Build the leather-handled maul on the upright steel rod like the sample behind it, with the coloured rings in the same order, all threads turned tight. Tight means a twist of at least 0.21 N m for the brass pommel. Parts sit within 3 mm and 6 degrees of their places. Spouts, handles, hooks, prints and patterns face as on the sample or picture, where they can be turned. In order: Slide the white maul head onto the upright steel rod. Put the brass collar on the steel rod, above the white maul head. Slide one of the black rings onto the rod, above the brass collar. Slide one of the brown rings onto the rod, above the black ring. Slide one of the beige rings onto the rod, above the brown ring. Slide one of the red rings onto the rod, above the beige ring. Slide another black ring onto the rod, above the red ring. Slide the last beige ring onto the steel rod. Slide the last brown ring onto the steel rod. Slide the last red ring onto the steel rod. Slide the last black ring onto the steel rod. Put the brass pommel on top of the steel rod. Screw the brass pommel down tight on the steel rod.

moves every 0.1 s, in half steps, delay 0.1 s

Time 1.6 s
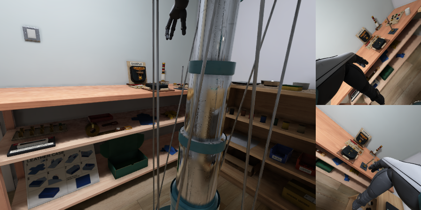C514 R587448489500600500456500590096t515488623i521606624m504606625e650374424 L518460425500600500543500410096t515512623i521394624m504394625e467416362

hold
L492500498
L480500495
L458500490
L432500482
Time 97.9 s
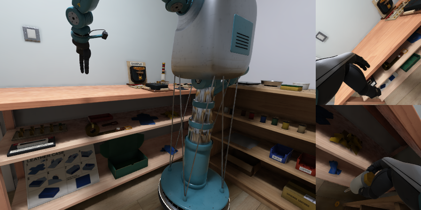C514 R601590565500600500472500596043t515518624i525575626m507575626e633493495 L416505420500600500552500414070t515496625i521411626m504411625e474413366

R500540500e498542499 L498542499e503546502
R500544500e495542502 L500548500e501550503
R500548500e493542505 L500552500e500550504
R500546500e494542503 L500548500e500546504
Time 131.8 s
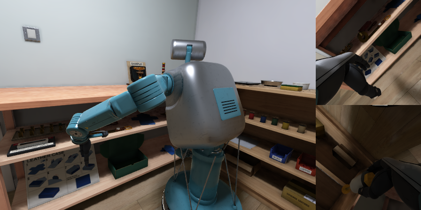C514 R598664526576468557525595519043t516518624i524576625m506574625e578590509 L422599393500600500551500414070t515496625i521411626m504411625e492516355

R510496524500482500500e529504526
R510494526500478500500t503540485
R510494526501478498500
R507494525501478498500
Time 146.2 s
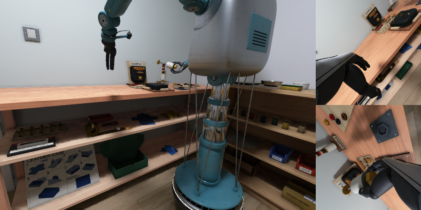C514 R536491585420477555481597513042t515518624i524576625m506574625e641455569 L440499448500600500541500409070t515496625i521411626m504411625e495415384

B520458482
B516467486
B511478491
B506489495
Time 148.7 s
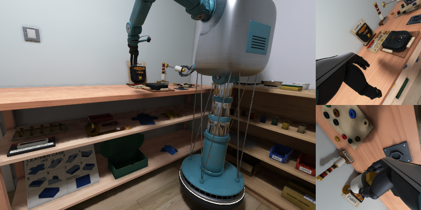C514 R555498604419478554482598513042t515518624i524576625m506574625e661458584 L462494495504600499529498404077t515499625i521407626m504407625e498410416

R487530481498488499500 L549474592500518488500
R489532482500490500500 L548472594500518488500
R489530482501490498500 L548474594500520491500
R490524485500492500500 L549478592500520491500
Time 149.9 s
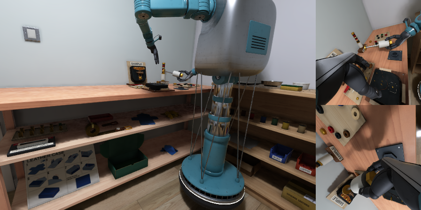C514 R550509598413481545483598509042t515518624i524576625m506574625e657462581 L498484555525596491486495401077t515499625i521407626m504407625e477422462

L559498591501518489500
L559498591501518489500
R500496500 L559500591500518491500
L560500589500520491500
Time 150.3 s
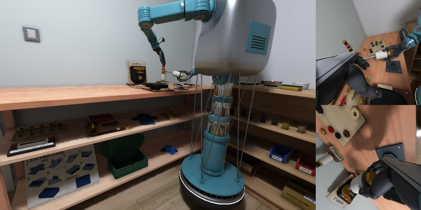C514 R550509598413480545483598509042t515518624i524576625m506574625e657462581 L511484575531594488472497404077t515499625i521407626m504407625e478426485

L561504587500520491500
L563508588500518491500e557518603
L562512585500516491500e568516600
L561520576499512493500e574518590
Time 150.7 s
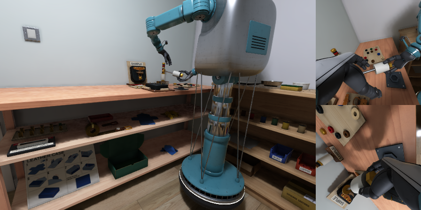C514 R550509598413480545483598509042t515518624i524576625m506574625e658462581 L525485594536592482458499409077t515499625i521407626m504407625e488431508

L557526562500508496500
L544526541
L528520520
L509510508
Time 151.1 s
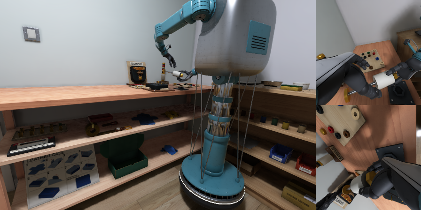C514 R550509598413480545483598509042t515518624i524576625m506574625e658462581 L536490605537590480453500412077t515499625i521407626m504407625e503435524

L502504501
L500500500
hold
hold
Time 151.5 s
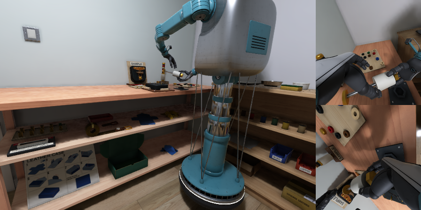C514 R550509598413480545483598509042t515518624i524576625m506574625e658462581 L537491606537591480453500412077t515499625i521407626m504407625e504436525

hold
hold
R499498497
hold
hold
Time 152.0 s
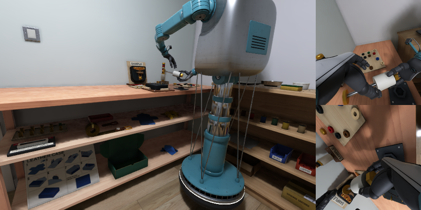C514 R550509598413480545483598509042t515518624i524576625m506574625e658462581 L537491606537591480453500412077t515499625i521407626m504407625e504436525

hold
L499500497i500499500
L502508497t500496500i500503500m500505500
L507520495
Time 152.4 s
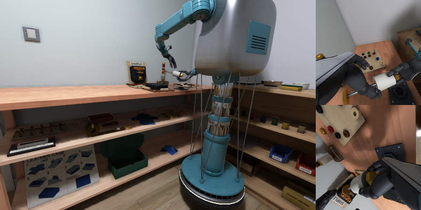C514 R550509598413480545483598509042t515518624i524576625m506574625e657462581 L536491605537591480453500412077t515499625i521407626m504407625e504436525

L513532493t500496500
L514538492i500500499m500501500
L515540490t500488500i500507500m500504500
L512540491t500499500i500499500m500501500
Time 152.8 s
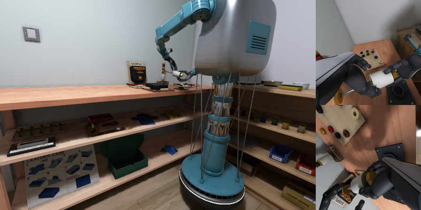C514 R550509598413480545483598509042t515518624i524576625m506574625e657462581 L539498604537591480453500412069t515495625i521410625m504412625e505439524

L509530492i500501500m500499500
L507522495i500499500m500498500
L506516497
L505514496
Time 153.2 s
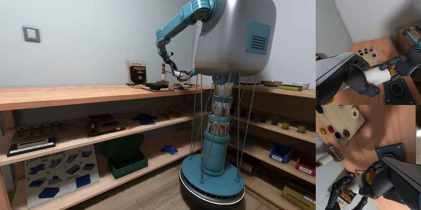C514 R550509598413480545483598509042t515518624i524576625m506574625e657462581 L541504603537591480453500412067t515494625i521412625m504412625e506443523

L502508497
hold
hold
Lt500498500i500502500m500503500
Lt500492500i500508500m500508500
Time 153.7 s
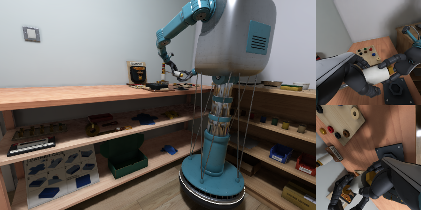C514 R550509598413480545483598509042t515518624i524576625m506574625e657462581 L541506602537591480453500412067t515494625i521412626m504412625e506444523

Lt500489500i500511500m500512500
Lt500489500i500511500m500512500
Lt500491500i500505500m500501500
Lt500493499i500505499m500502499
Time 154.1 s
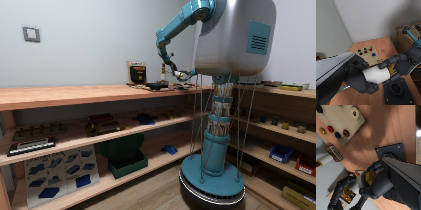C514 R550509598413480545483598509042t514518624i524576625m506575625e657462581 L541506602537591480453500412047t515485625i521422626m504423626e506444523

Lt502478495i500515497m500507498
Lt504465489i499525494m500514496
Lt504464488i499526493m500514496
Lt504461486i499530491m501518495
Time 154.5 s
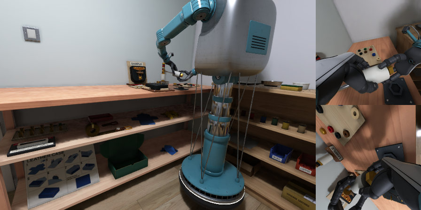C514 R550509598413480545483598509042t514518624i524576625m506574625e658462581 L541506602537591480453500412044t515481624i521423625m504422625e506444523

hold
hold
Lt503462487i499528493m500516496
Lt503464488i499526493
Lt503467490i500525494m501514496
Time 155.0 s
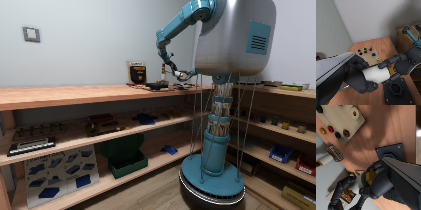C514 R550509598413480545483598509042t514518624i524576625m506575625e658463581 L541506602537591480453500412043t515482624i521423625m504423625e506444523

Lt502470491i500522495
Lt502472493i500521496m501512497
Lt502473493i499520496
Lt502474493i499519496
Lt502474494m500511497
Lt502473493i499520496m500512497
Lt503465489i499525494m501515496
Lt504461486i499528492m501516495
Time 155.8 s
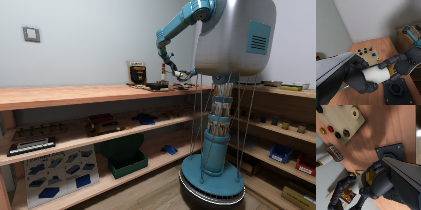C514 R550509598413480545482598509042t514518624i524576625m506575625e658463581 L541506602537591480453500412043t515482624i521424625m504423625e506444523

Lt504460486
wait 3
R500498500500500500500t504531492i498482496m500484495
Rt501511498i499494499m500494498
Rt500499500i500501500m500501500
Ri500501500m500501500
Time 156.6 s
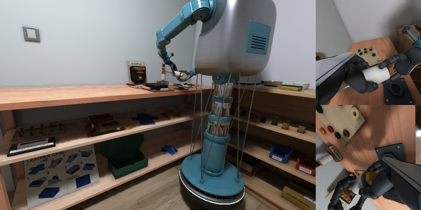C514 R550509598413481545483598509044t514517624i524576625m505575625e657462581 L541506602537591480453500412043t515482624i521424625m504423625e506444523

Rt500499500i500501500m500501500
Rt500498500i500502500m500501500
Rt500494499i500505500m500505500
Rt501490500i500511500m501511500
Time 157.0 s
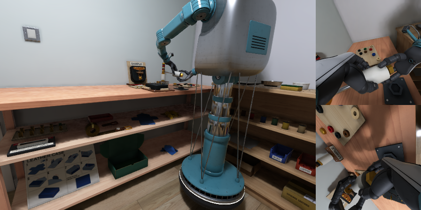C514 R550509598413480545483598509050t514515624i524580625m505578625e658462581 L541506602537591480453500412043t515482624i520424625m504423625e506444523

R500502500i500511500m501514500
Ri500505500m501507500
Rt500499500i500499500m501500500
Rm500497500
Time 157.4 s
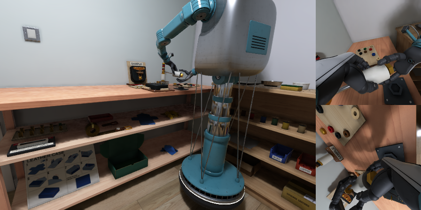C514 R550509598413480545482598509070t515506624i524590626m506591625e657462581 L541506602537591480453500412043t515482624i520424625m504423625e507444523

hold
hold
Rm500499500
hold
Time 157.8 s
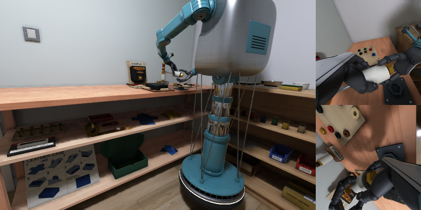C514 R550509598413480545482598509067t515506624i524588626m506588625e657462581 L541506602537591480453500412043t515482624i520424625m504423625e507444523

R504500497
R510502494
R522504489
R534506485
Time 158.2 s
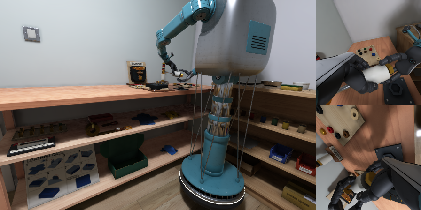C514 R551509597413480545482598509067t515506624i524588626m506587625e658463581 L541506602537591480453500412043t515482624i520424625m504423625e507444523

R545508482
R550508485
R543500508
R530490536497504501500
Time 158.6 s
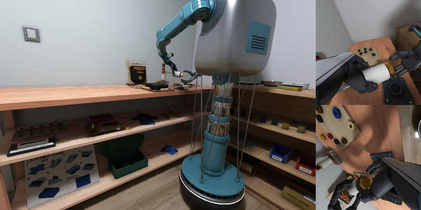C514 R561511594413481545483598509067t515506624i524588626m506587625e666463580 L541506602537591480453500412043t515482624i520424625m504423625e507444523

R518486542488510505500
R512488532480518507500
R509490521475522509500
R506492517472524509500
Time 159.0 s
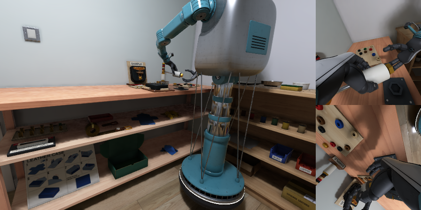C514 R565508602418483555480598500067t515506624i524588626m506587625e671461581 L541506602537591480453500412043t515482624i520424625m504423625e507444523

R506494515472524509500 L498500499
R506492515475522509500 L497504498
R506492515475522509500 L492510493500498500500
R506492515472524509500 L487516490
